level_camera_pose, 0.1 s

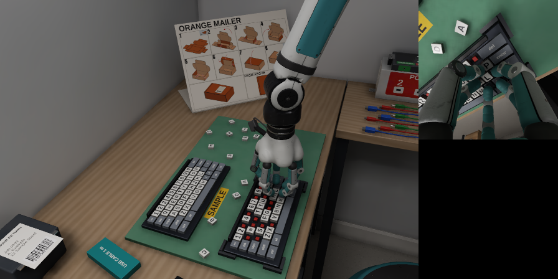R 136 580 666, 1 100 0, 91 -1 -41, 28, tips 0 -23 147, 21 -6 147, 13 17 147, -13 17 147, -21 -7 147. Camera 625, -2 55 83, 100 4 0
R534645416501600500591499459028t500500500i500500500m500500500r500500500l500500500

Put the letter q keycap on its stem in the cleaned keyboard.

R536643420501600500589499455028t500501500
